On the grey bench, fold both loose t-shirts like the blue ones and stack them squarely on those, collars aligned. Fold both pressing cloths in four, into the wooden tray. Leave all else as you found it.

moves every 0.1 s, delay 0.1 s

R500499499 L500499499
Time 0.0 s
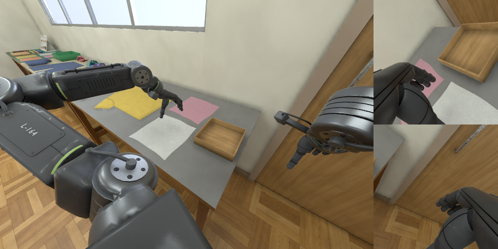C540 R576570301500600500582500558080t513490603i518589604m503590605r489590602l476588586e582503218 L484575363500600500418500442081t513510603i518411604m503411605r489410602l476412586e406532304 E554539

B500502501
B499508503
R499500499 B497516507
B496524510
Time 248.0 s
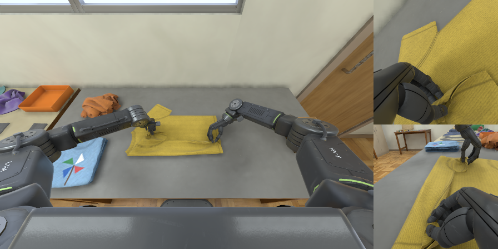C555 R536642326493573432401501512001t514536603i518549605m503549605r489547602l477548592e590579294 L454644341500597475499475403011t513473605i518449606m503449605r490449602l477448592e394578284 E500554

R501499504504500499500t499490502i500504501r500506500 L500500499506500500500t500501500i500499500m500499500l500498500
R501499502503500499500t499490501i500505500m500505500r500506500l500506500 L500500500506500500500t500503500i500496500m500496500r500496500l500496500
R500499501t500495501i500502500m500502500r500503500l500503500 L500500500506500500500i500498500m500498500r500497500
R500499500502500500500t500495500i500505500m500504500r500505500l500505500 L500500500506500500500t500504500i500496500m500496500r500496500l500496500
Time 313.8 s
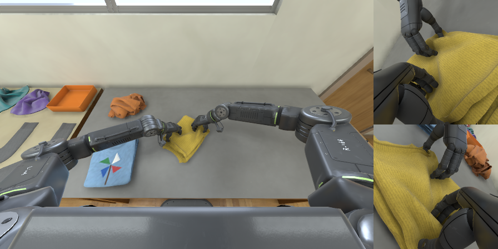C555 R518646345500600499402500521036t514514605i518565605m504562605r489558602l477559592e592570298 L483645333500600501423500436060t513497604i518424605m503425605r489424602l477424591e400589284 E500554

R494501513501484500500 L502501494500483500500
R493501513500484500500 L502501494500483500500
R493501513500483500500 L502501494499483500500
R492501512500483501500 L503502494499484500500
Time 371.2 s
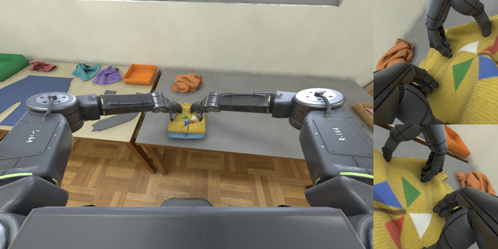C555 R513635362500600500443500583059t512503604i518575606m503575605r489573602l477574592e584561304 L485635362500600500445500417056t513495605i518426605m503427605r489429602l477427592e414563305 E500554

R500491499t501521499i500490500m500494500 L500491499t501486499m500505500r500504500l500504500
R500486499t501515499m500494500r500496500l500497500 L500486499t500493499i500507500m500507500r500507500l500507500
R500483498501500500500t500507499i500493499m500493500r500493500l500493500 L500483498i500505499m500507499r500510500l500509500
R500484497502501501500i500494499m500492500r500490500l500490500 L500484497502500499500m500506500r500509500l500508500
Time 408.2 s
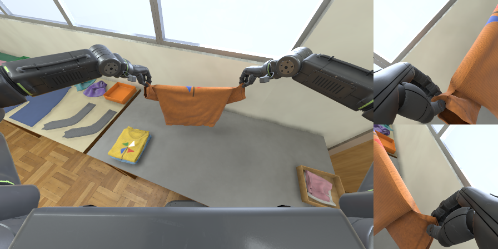C555 R565589368493599513456486589000t513537602i518547605m503546605r489542602l476543591e616549277 L455589370507599512452514414000t514463602i517450606m504452605r489457602l477454592e391540289 E500554

hold
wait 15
B500497507
B500492521
B500486538
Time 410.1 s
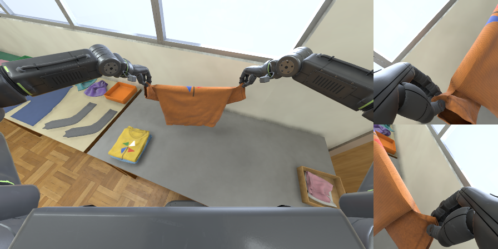C555 R565589368493599513456486589000t513537602i518547605m503546605r489542602l476543591e616549277 L455589370507599512452514414000t514463602i517450606m504452605r489457602l477454592e391540289 E500554

B501481551
B501477561
B501475568
B501474572
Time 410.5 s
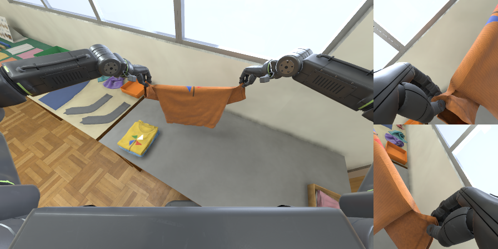C555 R565589368493599513456486589000t513537602i518547605m503546605r489542602l476543591e616549274 L455589371507599512452514414000t514463602i517450606m504452605r489457602l477454592e391540292 E500554

B501474571
Lm500504498 B501476565
B501480554
B501484541
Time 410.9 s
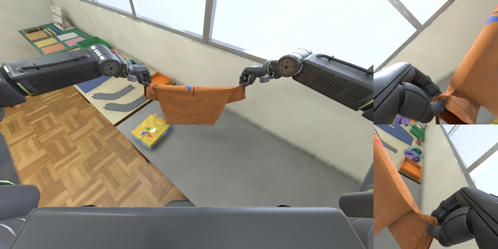C555 R565589368493599513456486589000t513537602i518547605m503546605r489542602l476543591e616549277 L455589371507599512452514414000t513463602i517450606m504452605r489457602l477454592e390540289 E500554

B500490527
hold
hold
B500500500
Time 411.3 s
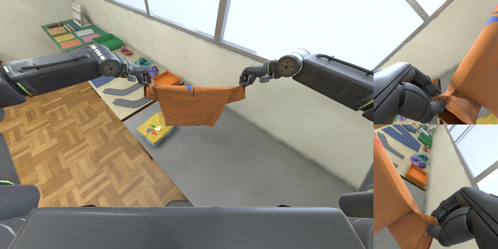C555 R565589368493599513456486589000t513537602i518547605m503546605r489542602l476543591e615549277 L455589370507599512452514414000t513463602i517450606m504452604r489457602l477454592e390540288 E500554

hold
hold
hold
hold
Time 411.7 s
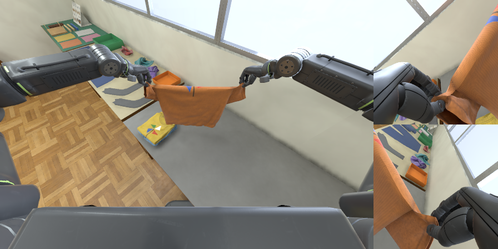C555 R565589368493599513456486589000t513537602i518547605m503546605r489542602l476543591e616549277 L455589371507599512452514414000t513463602i517450606m504452604r489457602l477454592e391540289 E500554

R499499500 L501500496
R497499502 L500500494
R497499503501499499500 L500500492
R498499504 L500499491
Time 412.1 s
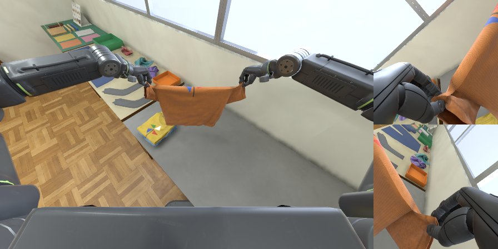C555 R565589369493599513456486589000t513537602i518547605m503546605r489542602l476543591e616549277 L455589370507599512452514414000t513463602i517450606m504452604r489457602l477454592e390540288 E500554

R499499505502498499500 L500499490
R499499506 L500499489
R499500507502499499500 L499500489
R498500508502499499500 L500500488499501500500
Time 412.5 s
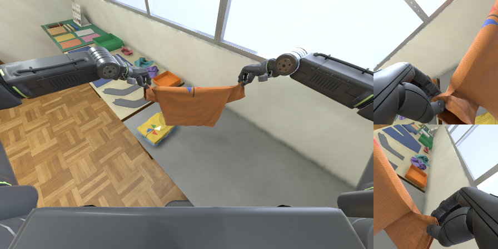C555 R564589371494599514454485587000t513537602i518547605m503546605r489542602l476543591e615549279 L455589367507599512452514414000t513463602i517450606m504452604r489457602l477454592e389541287 E500554

R498500508503498499500 L500500487
R497500509503498499500 L500500486
R497501509503498499500 L500501486
R497501509502498498500 L501501485
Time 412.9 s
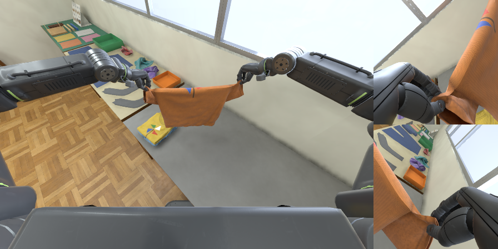C555 R564589374495598517452483586000t513537602i518547605m503546605r489542602l476543591e613549281 L455590363507599511451513414000t513463602i517450606m504452604r489457602l477454592e388541285 E500554

R497502509502498498500 L501502485
R497502510502498499500 L501502484499500501500
R496503510503498499500 L501503484
R496503511503498499500 L502503483
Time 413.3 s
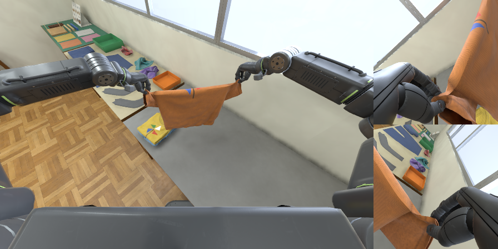C555 R563591379496598519450482584000t513537602i518547605m503546605r489542602l476543591e611550284 L455591358507599511451513414000t513463602i517450606m504452604r489457602l477454592e385541282 E500554

R496503511503498498500 L503504483
R495504511503498498500 L503504483
R494505511503498499500 L503505483
R494505511503498499500 L503506483499501500500
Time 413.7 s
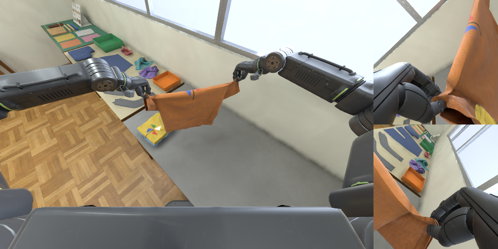C555 R562592382497598521447480583000t513537602i518547605m503546605r489542602l476543591e609551287 L456592353506599511451512414000t513463602i517450606m504452604r489457602l477454592e384542281 E500554

R494506511503498499500 L504507483e498500497
R494506511503498498500 L504507483
R493507511503498498500 L505507483
R493508511504497498500 L505508482
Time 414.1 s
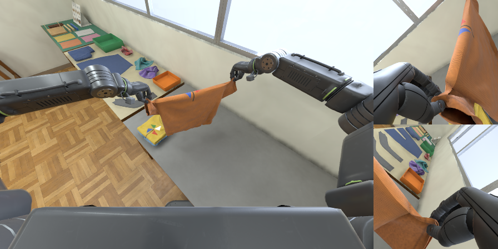C555 R560594387498597524445479581000t513537602i518547605m503546605r489542602l476543591e606552290 L457594348506599510450512414000t513463602i517450606m504452604r489457602l477454592e383543279 E500554

R493508511 L505508483
R493509510503498499500 L505509483499500501500
R492509510503498499500 L506510484
R492510510503498498500 L506510484
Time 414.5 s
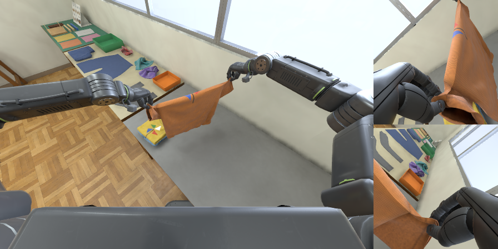C555 R557597391499596527443477579000t513537602i518547605m503546604r489542602l476543591e602554293 L459597343506599510450511414000t513463602i517450606m504452604r489457602l477454592e382544278 E500554

R492511510503497498500 L507511484499501500500
R491511509503498498500 L506511485
R491511508503498499500 L507511485
R491511508503498499500 L507511486
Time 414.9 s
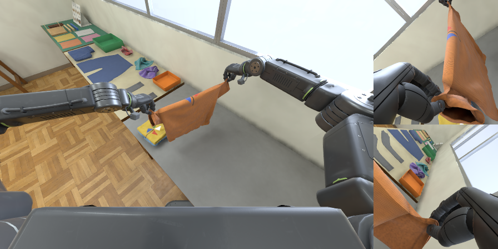C555 R554602395500595530440476576000t513537602i518547605m503546604r489542602l476543591e597557296 L461602338506599509450510414000t513463602i517450606m504452604r489457602l477454592e382546278 E500554

R491511508503498499500 L507511486
R492511508503498498500e486505508 L507511487
R492512507503498499500 L507512487
R492511506503498499500 L507512488
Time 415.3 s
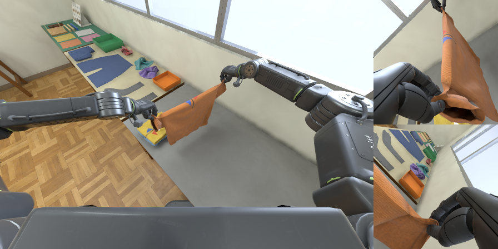C555 R552605398501594533438475574000t513537602i518547605m503546604r489542602l476543591e594559298 L463605334506599509450510414000t513463602i517450606m504452604r489457602l477454592e382548278 E500554

R492511506502498499500 L506511488
R493510505502498499500 L506511489
R493510505502499499500 L506510490499501501500
R493510504502499499500 L506510491e505502507
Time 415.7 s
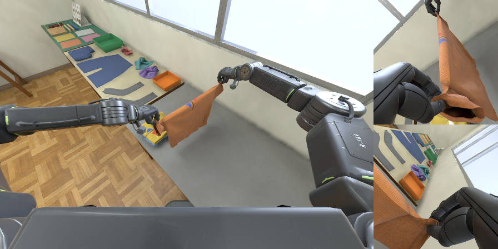C555 R549609401501594535436474572000t513537602i518547605m503546604r489542602l476543591e590562300 L466610330505600508449510414000t513463602i517450606m504452604r489457602l477454592e383551279 E500554

R493509504502499499500 L506509491e504502506
R494508503502499499500 L505509492e504503505
R495508502502499499500 L505508493
R496506502 L504507493
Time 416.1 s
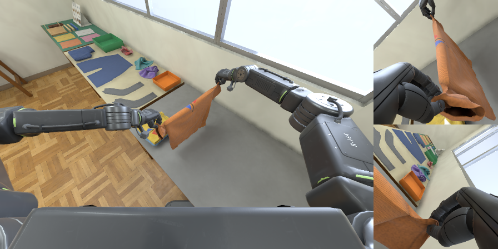C555 R547612403501593537435473571000t513537602i518547605m503546604r489542602l476543591e587564301 L467613328505600508449509415000t513463602i517450606m504452604r489457602l477454592e384551280 E500554

R497504500
hold
R499500498
hold
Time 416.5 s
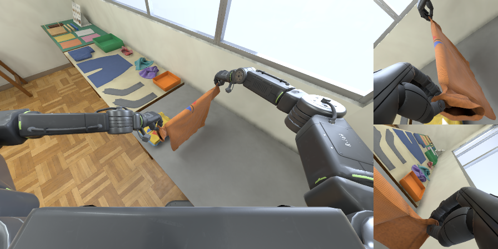C555 R546614403502593538434473570000t513537602i518547605m503546604r489542602l476543591e585565302 L468615327505600508449509415000t513463602i517450606m504452604r489457602l477454592e384553281 E500554

hold
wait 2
L501500499
hold
hold
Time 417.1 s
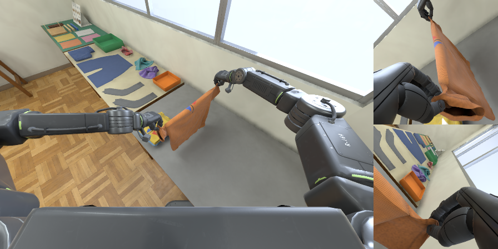C555 R546614404502593538434473570000t513537602i518547605m503546604r489542602l476543591e585565302 L468615327505600507449509415000t513463602i517450606m504452604r489457602l477454592e384553281 E500554

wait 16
R501501497 L501502498
R502503496 L502505497
R503506495 L503508496
R504508494 L503510495
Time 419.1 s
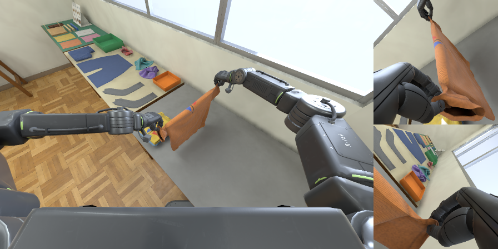C555 R547615403502593538434473570000t513537602i518547605m503546604r489542602l476543591e586566302 L468615327505600507449509415000t513463602i517450606m504452604r489457602l477454592e384553281 E500554

R505510493 L504512495
R506511493 L504513494
R507511492 L505513494
R507512491 L506514493
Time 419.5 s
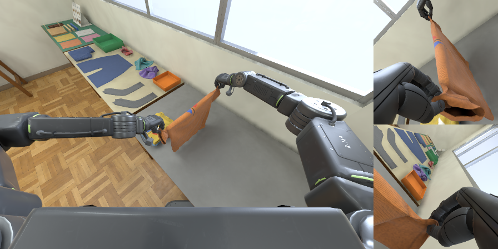C555 R548618402502593538434473570000t513537602i518547605m503546604r489542602l476543591e587567301 L469619326505600507449509415000t513463602i517450606m504452604r489457602l477454592e385556282 E500554

R507513490 L507515492
R508513490 L508515491
R509513489 L508515490
R509513489 L509514490e507510507
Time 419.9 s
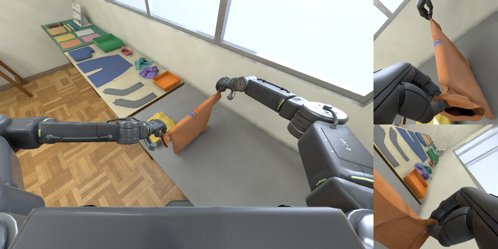C555 R550623399502593538434473570000t513537602i518547605m503546604r489542602l476543591e589570299 L471624324505600507449509415000t513463602i517450606m504452604r489457602l477454592e387560284 E500554

R509512488 L509514489e508511507
R510512488 L510514489e509510508
R510512487 L510514488
R510512487 L511514488
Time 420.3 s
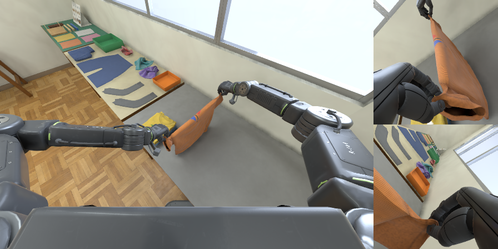C555 R553627396502593538434473570000t513537602i518547605m503546604r489542602l476543591e592571297 L474629321505600507449509415000t513463602i517450606m504452604r489457602l477454592e389563286 E500554

R511512487 L511513488
R510511487 L511512487
R510510488 L511511487
R510509488 L511510487
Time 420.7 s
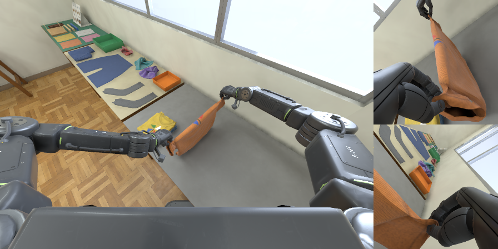C555 R557632392502593538434472570000t513537602i518547605m503546604r489542602l476543591e596574293 L478634317505600507449509415000t513463602i517450606m504452604r489457602l477454592e393569288 E500554

R510509488 L511509488
R509507488 L511508488
R508506489 L510507489
R508506490 L509506489
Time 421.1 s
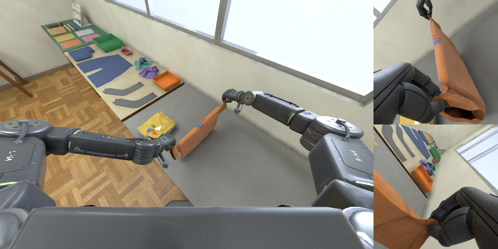C555 R561635389502593538434472570000t513537602i518547605m503546604r489542602l476543591e599575290 L482637313505600507449509415000t513463602i517450606m504452604r489457602l477454592e396573289 E500554

R507505491 L508505490
R505503493e503500498 L506504492
R503502495 L504502494
hold
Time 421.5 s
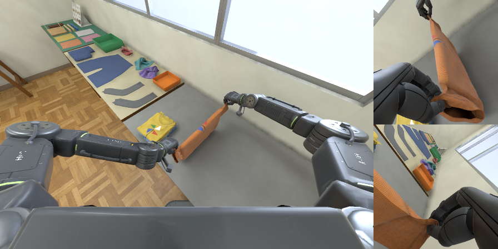C555 R563637387502593538434472570000t513537602i518547605m503546604r489542602l476543591e600576289 L484639311505600507449509415000t513463602i517450606m504452604r489457602l477454592e397575290 E500554

L500500498
R499498498
hold
hold
